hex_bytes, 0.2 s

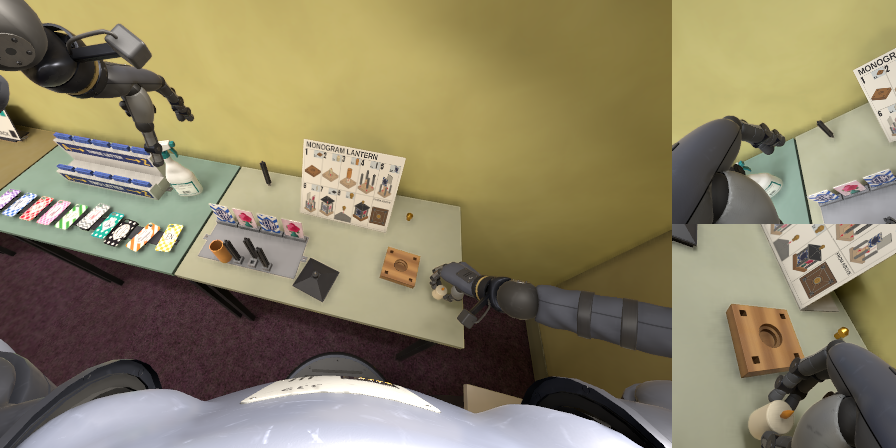R 289 681 233, 0 100 0, -47 0 88, 22, tips 15 26 124, 24 63 125, 6 63 125, -10 40 61, -21 40 55. L -282 280 367, 0 100 0, -4 0 -100, 96, tips 15 12 123, 23 -106 124, 6 -106 125, -10 -41 66, -21 -39 60. Base. Camera 757, 0 83 55, 100 0 0

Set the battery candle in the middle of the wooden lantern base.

87BA077B3800800800EAD8008008008008008008008008008018007F37FA7FA7F4800800800800800800000800800800800800800800800800800800800800800800800800800
